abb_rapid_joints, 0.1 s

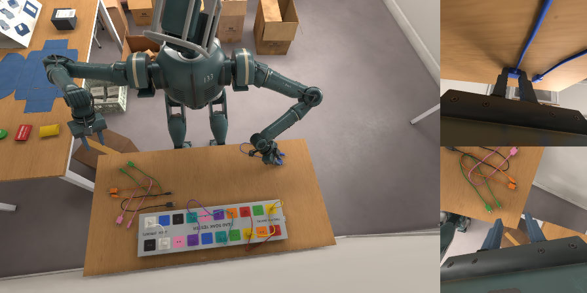R joints 75 101 -47 135 -86 95 0, 317 -401 262, 36 -14 -92, 51 -80 32, 43. L joints 66 69 -99 126 -147 100 -47, 366 402 16, 24 63 -74, -93 37 1, 21. Torso joints 308. Base. Camera 711 19 1045, -40 8 -91, 10 99 4
T_ROB_R: MoveAbsJ [74.6,101.1,-46.7,135.3,-86.5,95.0,0.3], vmax, fine, tool0;
T_ROB_R: g_MoveTo 42.5;
T_ROB_L: MoveAbsJ [66.0,68.7,-98.5,125.5,-147.2,99.9,-47.0], vmax, fine, tool0;
T_ROB_L: g_MoveTo 20.8;
Set_torso [307.6];
Set_base [0.0,0.0,0.0];

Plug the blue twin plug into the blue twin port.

T_ROB_L: MoveAbsJ [66.3,69.3,-98.1,126.1,-146.7,99.9,-46.7], vmax, fine, tool0;
T_ROB_L: g_MoveTo 0.0;
